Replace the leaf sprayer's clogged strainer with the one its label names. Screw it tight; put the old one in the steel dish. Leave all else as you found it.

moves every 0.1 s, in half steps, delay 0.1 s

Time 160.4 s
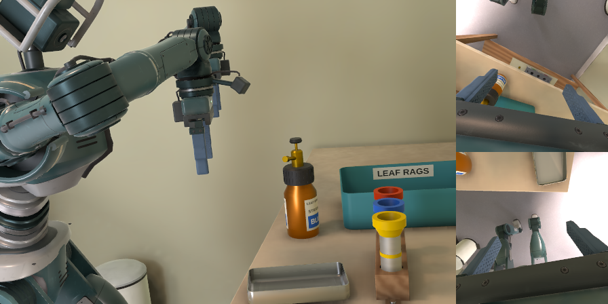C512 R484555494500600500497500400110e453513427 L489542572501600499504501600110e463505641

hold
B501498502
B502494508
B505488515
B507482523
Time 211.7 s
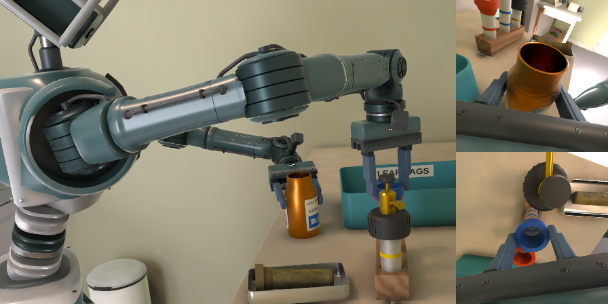C512 R564569481500600500403500477052e513514425 L533592537507534406400500492072e458557608

R477444516e494474502
R455450531
R438450543
R430448549
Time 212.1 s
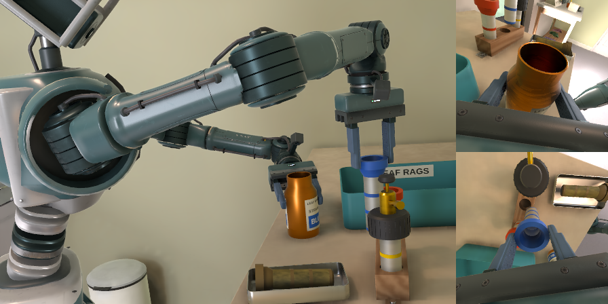C512 R555558487500600500403500477052e511508425 L533592537507534406400500492072e458557608

R430448553
R433450559
R440456570
R450464580e503468558
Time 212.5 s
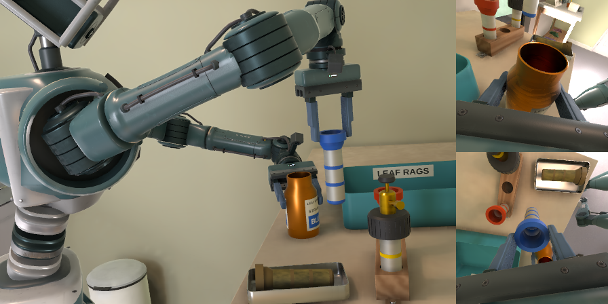C512 R540547500500600500403500477052e511502431 L533592537507534406400500492072e458557608

R459472591e504470573
R468480596e504478583
R478488599
R486492599
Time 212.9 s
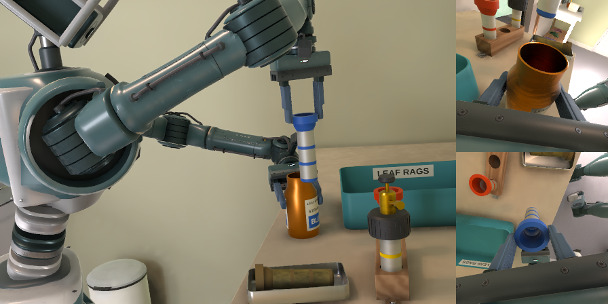C512 R533542521500600500403500477052e512497449 L533592537507534406400500492072e458557608

R493498590
R498500576
R500502558
R499502540
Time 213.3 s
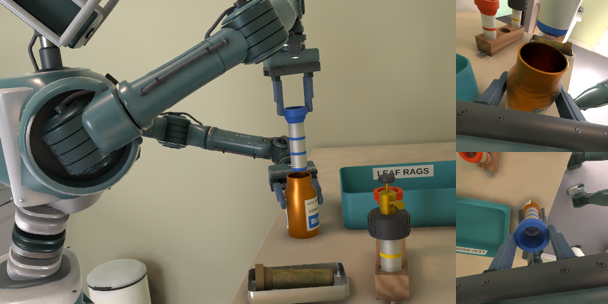C512 R532542538500600500403500477052e510498466 L533592537507534406400500492072e458557608

R500502522
R501500508
hold
hold
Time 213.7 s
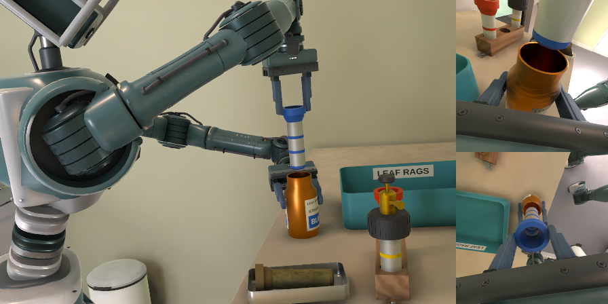C512 R532542541500600500403500477052e510498469 L533592537507534406400500492072e458557608

R500512500
R500526500
R500534500
R500536500
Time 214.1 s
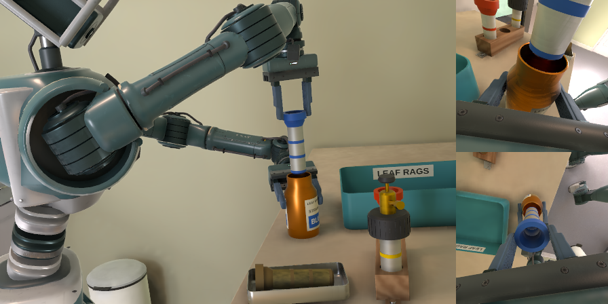C512 R532547541500600500403500477052e511500469 L533592537507534406400500492072e458557608

R500546500
R498558500
R500570500
R500576500
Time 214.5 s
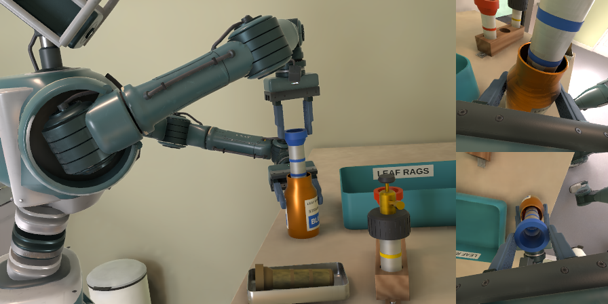C512 R532559541500600500403500477052e513506468 L533592537507534406400500492072e458557608

R498568500
R500554498e506518500
R500540498
R500530500
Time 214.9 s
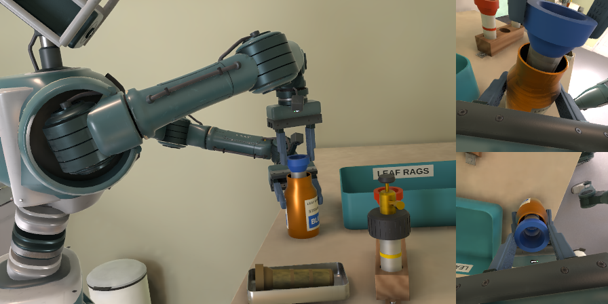C512 R532572541500600500403500477052e515510468 L533592537507534406400500492072e458557608

R500526500
R500524500
R500522500
R500520500
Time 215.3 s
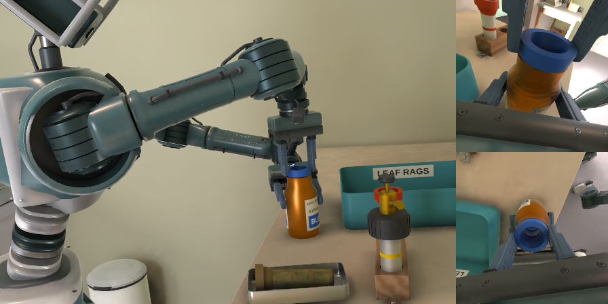C512 R532577541500600500403500477052e515513468 L533592537507534406400500492072e458557608

R500518500
hold
hold
R500512500500500500533
R500506500
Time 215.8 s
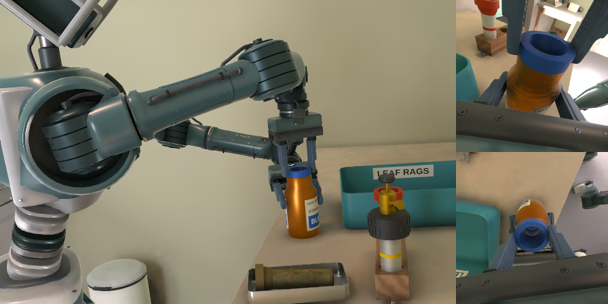C512 R532577541500600500403500477053e515513468 L533592537507534406400500492072e458557608

R500504500
R500494500
hold
R500496500
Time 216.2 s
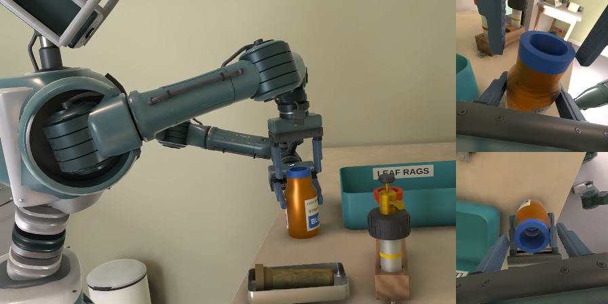C512 R532577541500600500403500477085e515513468 L533592537507534406400500492072e458557608

R500484500
R500470496
R508468479
R516474455500498500500
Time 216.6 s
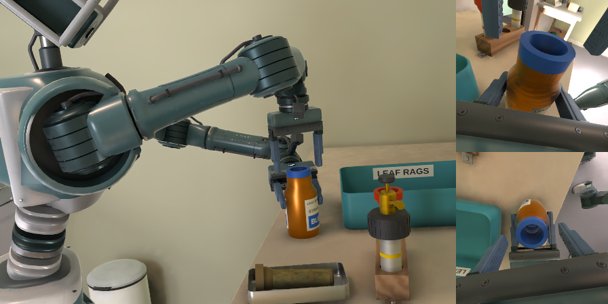C512 R532572539500600500403500477085e515511466 L533592537507534406400500492072e458557608

R524486430500496500500
R529498414500494500500
R533504406500494500500
R533504404
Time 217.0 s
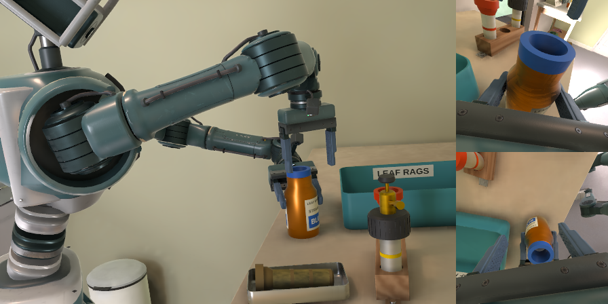C512 R539571522500600501404501474085e516510449 L533592537507534406400500492072e458557608

R533504404498496500500e492500421
R532504404498494500500e490502427
R531504406500494502500e486506427
R533504406500496502500e483508431
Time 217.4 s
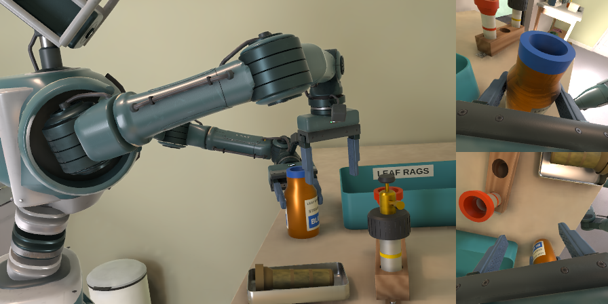C512 R546572500500600501405500470085e514511432 L533592537507534406400500492072e458557608

R534504404500496500500e481508434
R534504404498494500500
R533504406498494500500
R533504410500496500500
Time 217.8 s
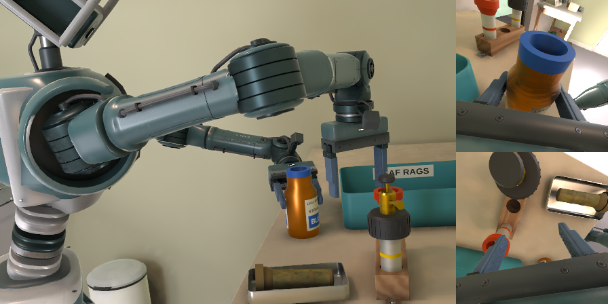C512 R554572479500600500406500466085e510513418 L533592537507534406400500492072e458557608

R528504420500496500500
R523504434
R516516455
R508530477
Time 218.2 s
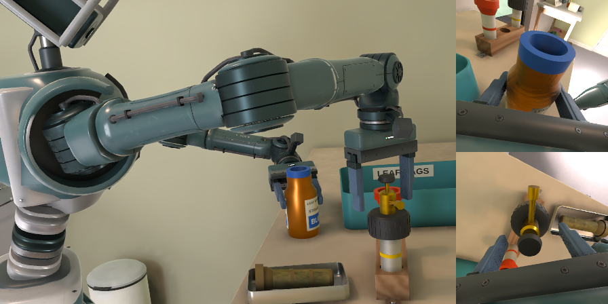C512 R559574465500600500407500464085e506516410 L533592537507534406400500492072e458557608

R503532490500498500500
R500526498
R500516502
hold
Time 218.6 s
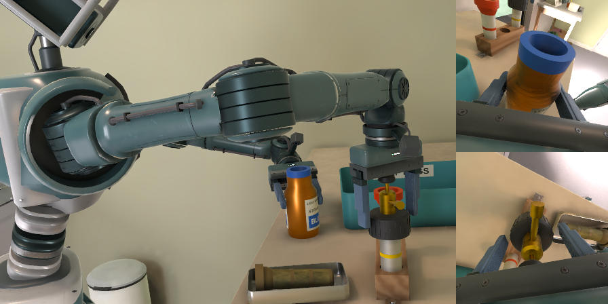C512 R559580463500600500407500463085e506518410 L533592537507534406400500492072e458557608

R500500500
hold
R500498500500500500460
R500500500500500500460
R500500500500500500460
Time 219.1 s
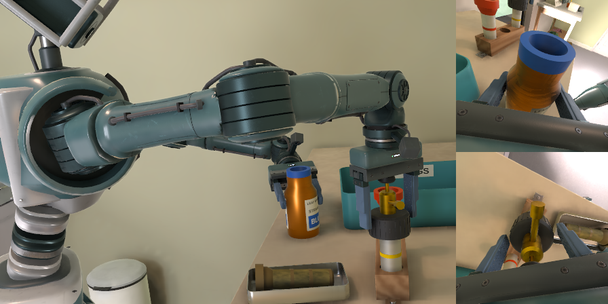C512 R559580463500600500407500463071e506518410 L533592537507534406400500492072e458557608

R500500500500500500460
R500500500500500500490
R500500500500500500490
R500498500500500500490
R500484500
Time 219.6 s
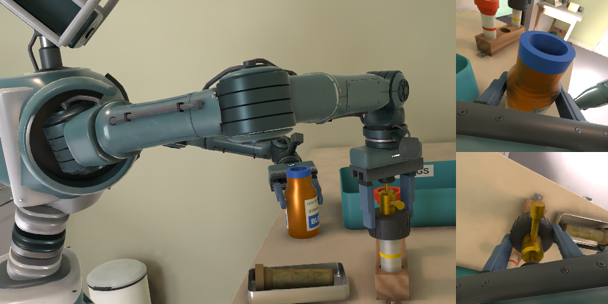C512 R559580463500600500407500463065e506518410 L533592537507534406400500492072e458557608

R500468500
R500458500500496500500e496476502
R500452500500488500500e496478502
R500450500500480500500e498484502
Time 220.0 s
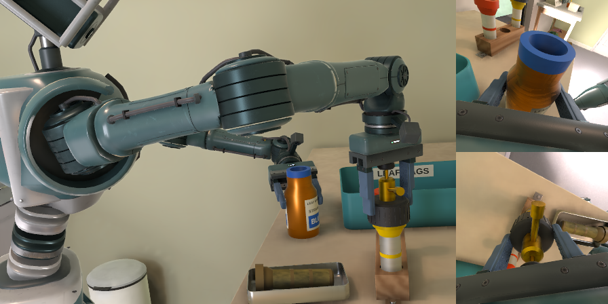C512 R559571463500600500409500460065e506515410 L533592537507534406400500492072e458557608

R500452500500472500500
R500448500500468500500
R500444500500466500500
R500444500500464500500
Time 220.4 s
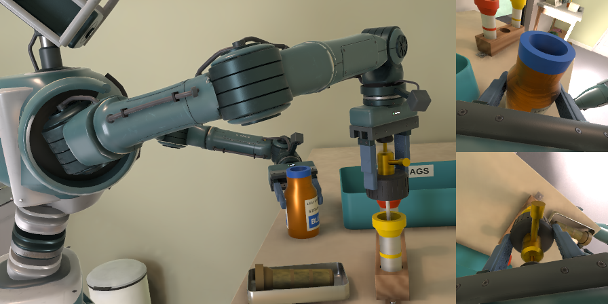C512 R559560463500600500420500439065e505511411 L533592537507534406400500492072e458557608

R500446502500464500500
R500448504500464500500
R495450514500464500500
R485466539500464500500
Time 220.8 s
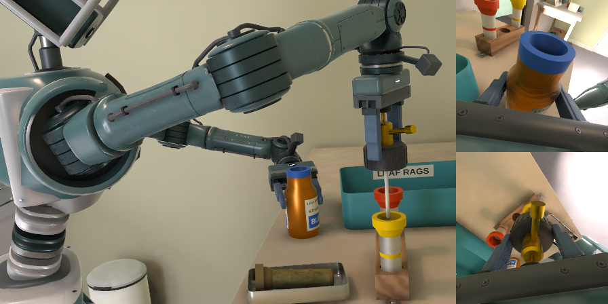C512 R559548465500600500440500420065e505508413 L533592537507534406400500492072e458557608

R477482566500464498500e513484533
R472492582500464500500e515482541
R469494588500464500500
R469496590500464500500
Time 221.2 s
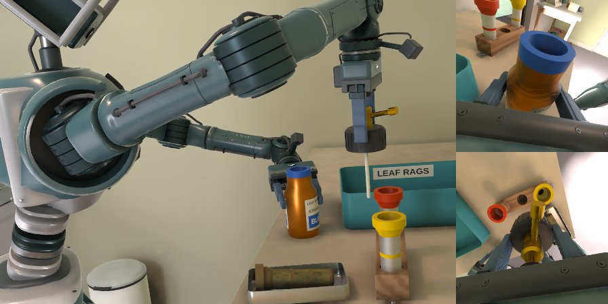C512 R553546482500600500465500406065e509504422 L533592537507534406400500492072e458557608

R469496588500464500500
R469494590502464500500
R469494590502466500500
R469494588500466500500e509488565
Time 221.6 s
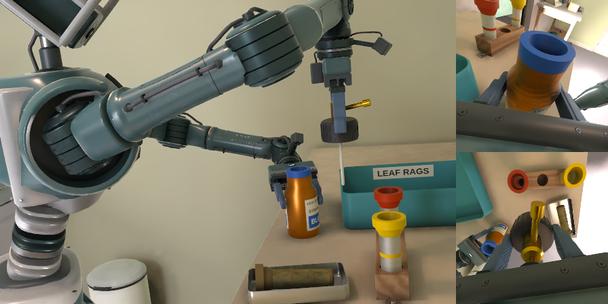C512 R546545502500600500492500400065e512503435 L533592537507534406400500492072e458557608

R469496588500464500500e507488569
R469494588500464500500e504492573
R469496590500464500500e500494574
R469494588502464500500
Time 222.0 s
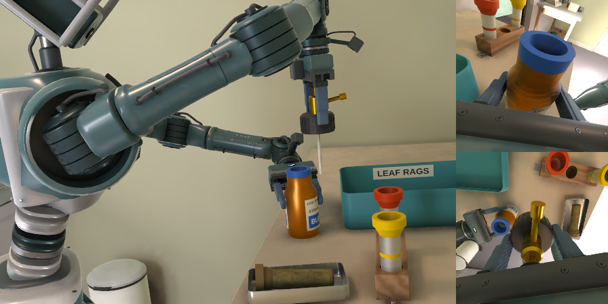C512 R539544521500600500520500402065e513501451 L533592537507534406400500492072e458557608

R471494584502466500500
R476496570500472498500
R479496559500478498500
R485498541502484500500
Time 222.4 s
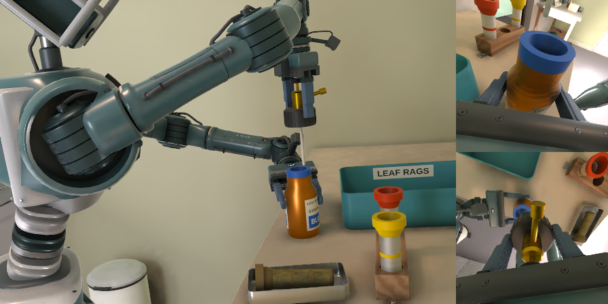C512 R533543537500600500541500409065e512501466 L533592537507534406400500492072e458557608

R490498527500488500500
R495498514500494500500
hold
hold
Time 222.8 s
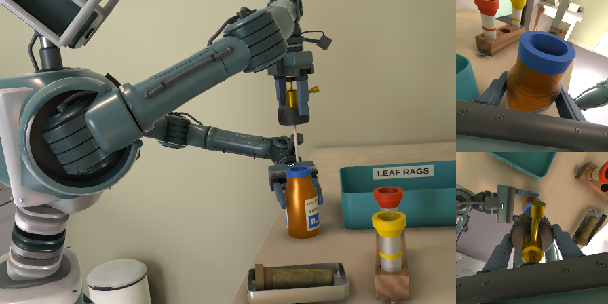C512 R532543541500600500546500411065e511501470 L533592537507534406400500492072e458557608

R500516498
R500534500
R500552500
R500564498
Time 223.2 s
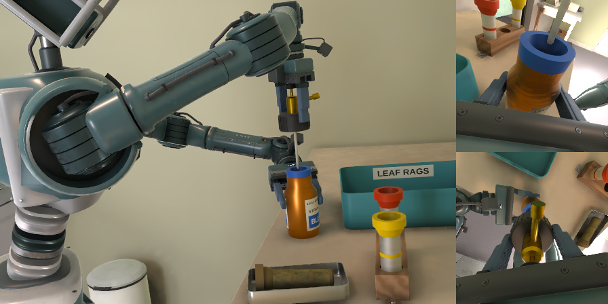C512 R532549541500600500546500411065e512504469 L533592537507534406400500492072e458557608

R500572498
R500574500
R498562500
R500546500
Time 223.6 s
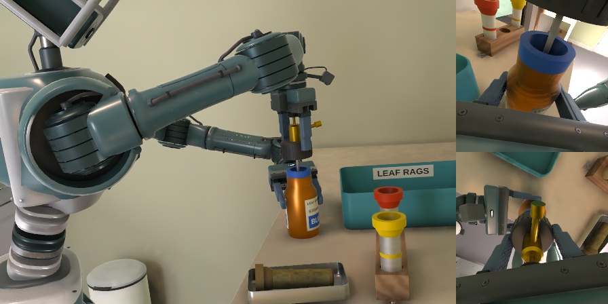C512 R532565541500600500546500411065e515511467 L533592537507534406400500492072e458557608

R500532500
R500524500e500502498
R500512500e500498500
hold
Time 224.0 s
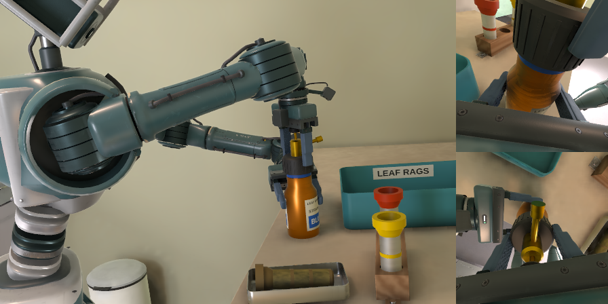C512 R532570541500600500546500411065e515513467 L533592537507534406400500492072e458557608

hold
hold
R500504496
R502510496
R502516496
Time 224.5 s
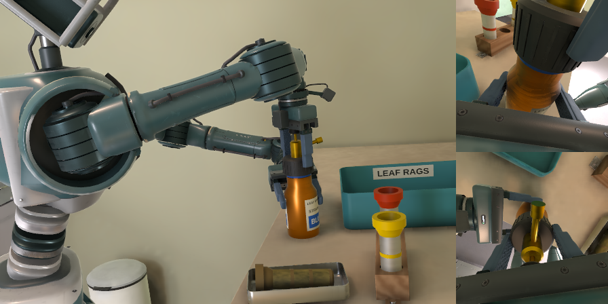C512 R532572541500600500546500411065e516514467 L533592537507534406400500492072e458557608

R500518498
R500518500
R500524500
hold
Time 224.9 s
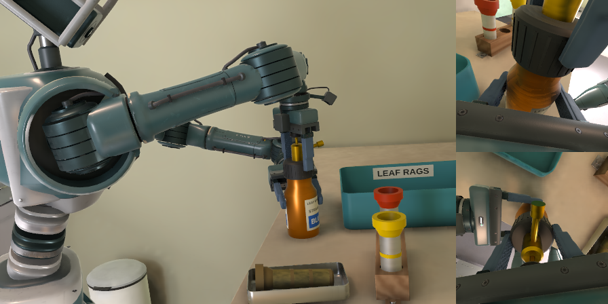C512 R532573541499600502546502411065e516515466 L533592537507534406400500492072e458557608

hold
R500514498
R500502498
R500496500
R498492502
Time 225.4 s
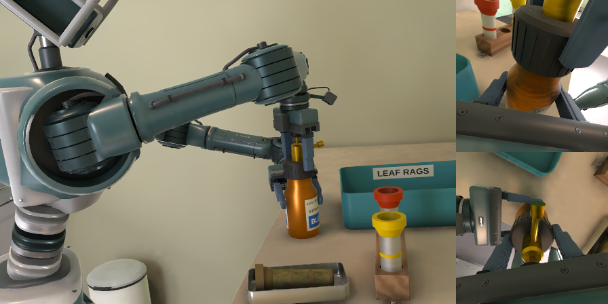C512 R532573541500600500546500411065e516514467 L533592537507534406400500492072e458557608

R498498502
R498512502
R500520500
R500518500
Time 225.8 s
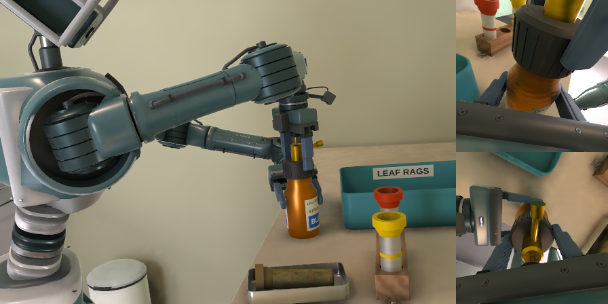C512 R532574541500600500546500411065e516515467 L533592537507534406400500492072e458557608

R500510500
hold
R500510498
hold
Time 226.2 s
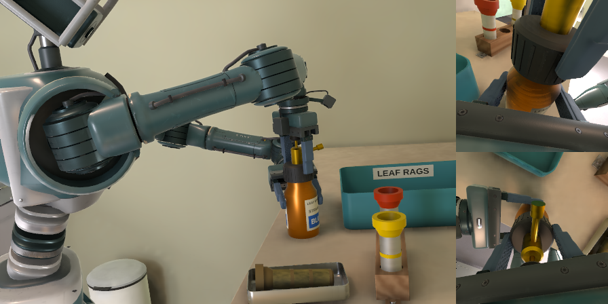C512 R532575541500600500546500411065e516515467 L533592537507534406400500492072e458557608

R500510498502504500500
R500510500500526500500
R500510500500554500500
R500510498500578500500
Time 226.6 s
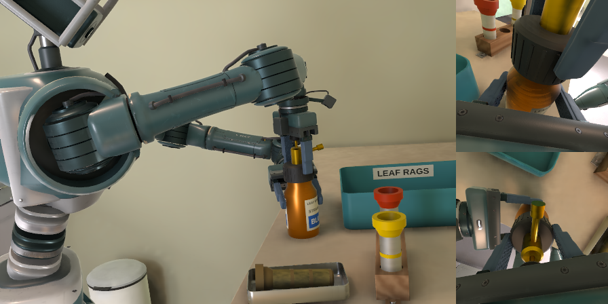C512 R532575541500600500534500406065e516515467 L533592537507534406400500493072e458557608

R500508498502596500500
R500508498500604500500e498490500
R500508500500606500500e496486500
R500508498500606500500
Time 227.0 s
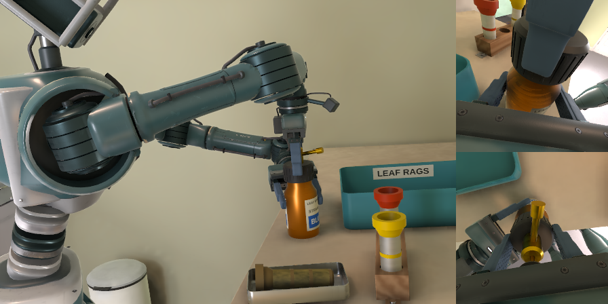C512 R532575541500600500464500407065e515513467 L533592537507534406400500493072e458557608

R500508498500604500500
R500508498500604500500
R500508498500606500500
R500508498498606500500
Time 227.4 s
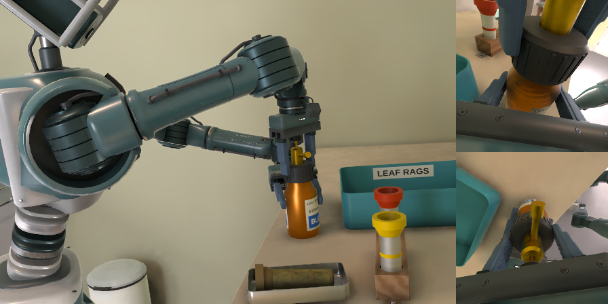C512 R532575541500600501409500459065e515511467 L533592537507534406400500493072e458557608

R500506498498606500500
R500506498498606500500e494482506
R500506498498606500500
R498506498498604500500
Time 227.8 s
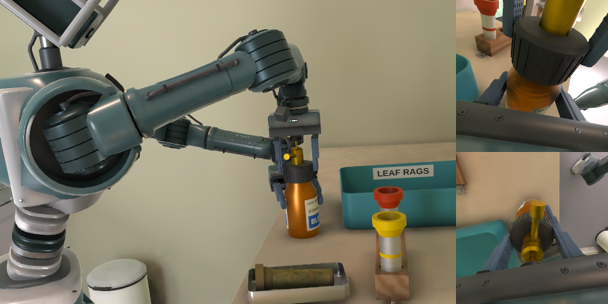C512 R532575541500600501407500536065e514508468 L533592537507534406400500493072e458557608

R498506498498604500500
R500506498498606502500
R500506498498606502500
R498504498498606502500
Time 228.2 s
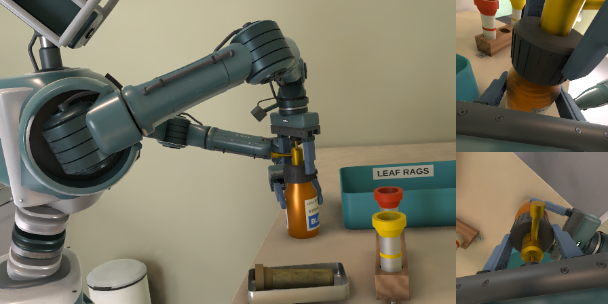C512 R532575541500600501460500591065e513505469 L533592537507534406400500493072e458557608

R498504498498606502500e491482509
R498504498498604502500
R498504498498604502500
R498504498500606502500
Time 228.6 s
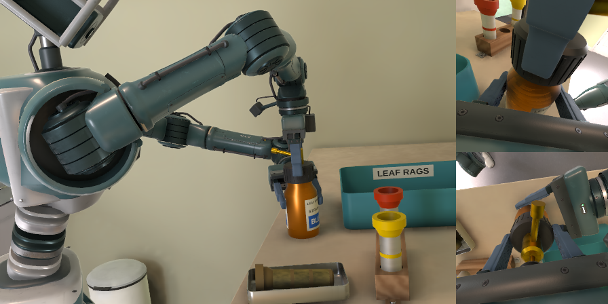C512 R532575541501600501536499593065e511501471 L533592537507534406400500493072e458557608

R498504498500606502500
R500504498500604502500
R500504500498602502500e485480515
R500502500500588502500
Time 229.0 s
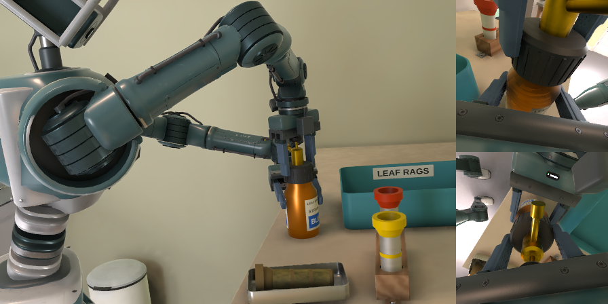C512 R532575541501600501591499541065e508497473 L533592537507534406400500493072e458557608

R498502498500568502500
R498502498500538502500
R500502500500514502500
hold
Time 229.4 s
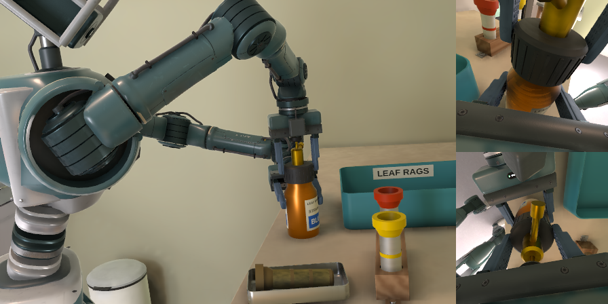C512 R532575541501600500600499501065e507495474 L533592537507534406400500493072e458557608

hold
R498502498500500502519
hold
hold
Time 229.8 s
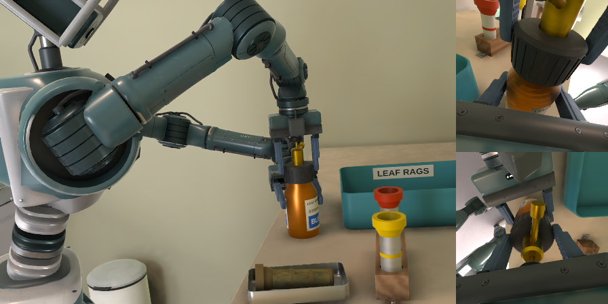C512 R532576541500600500600500500075e507495474 L533592537507534406400500493072e458557608

hold
R500498502
R500486500
R500470500500498500500
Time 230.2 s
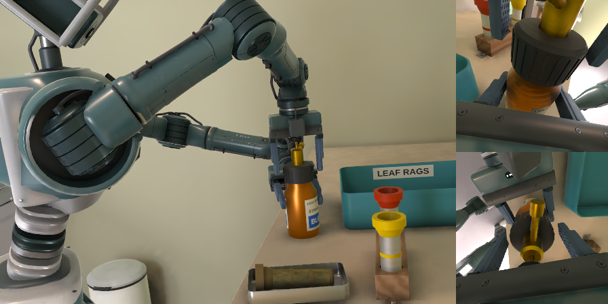C512 R532575541500600500600500500084e507495474 L533592537507534406400500492072e458557608

R500450500500494500500
R500438500500490500500
R500442500500480500500
R500456500500464500500
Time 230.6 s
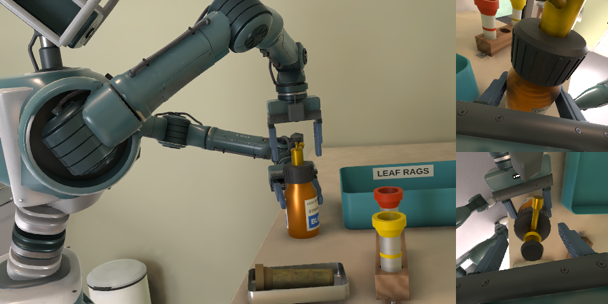C512 R532564541500600500600500506084e505490472 L533592537507534406400500492072e458557608

R500474500500434500500
R500492500500408500500
R500500500500396500500
R502500500502394500500
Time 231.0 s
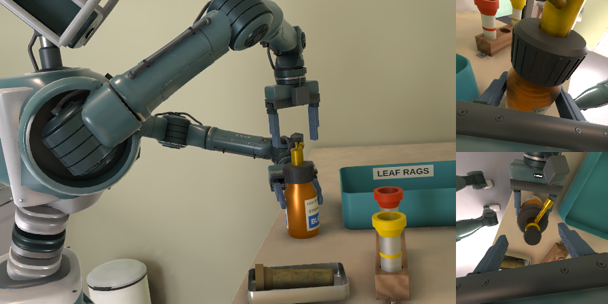C512 R532559541500600500575500566084e507493470 L533592537507534406400500492072e458557608

R500500500502394500500
R500502500500394498500
R500500500500392498500e506512496
R500500500500392500500
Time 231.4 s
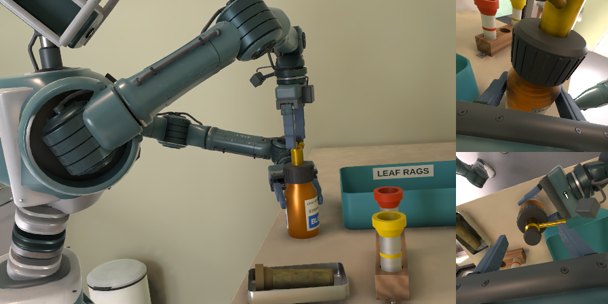C512 R532559541500600500504500600084e509497469 L533592537507534406400500492072e458557608

R500500500500394500500
R500500500500394500500
R500500500500394500500
R500500500500394500500
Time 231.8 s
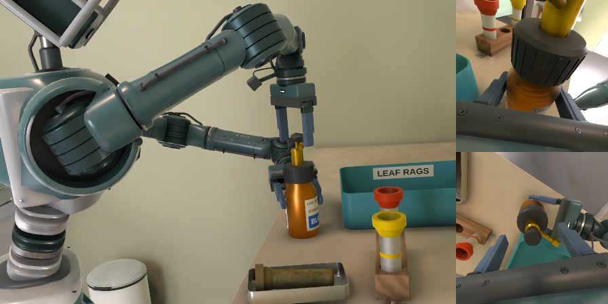C512 R532559541500600500437500578084e511501468 L533592537507534406400500492072e458557608

R500500500502394500500
R500500500502394500500e506510500
R500500500500394500500
R500498502500394500500
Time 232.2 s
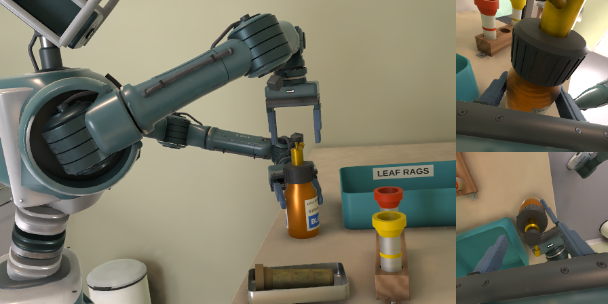C512 R532559541500600500400500509084e513504467 L533592537507534406400500492072e458557608

R500500500500392500500
R500500500500392500500
R498500500500394500500
R500500500500394500500
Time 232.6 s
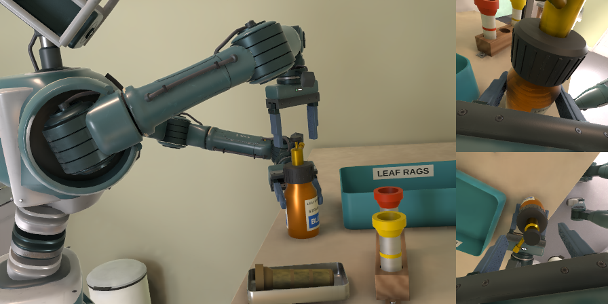C512 R532559541500600500425500433084e514507467 L533592537507534406400500492072e458557608

R500500500500394500500e502508498
R500500500500394500500
R498500500502394500500
R500500500502394500500
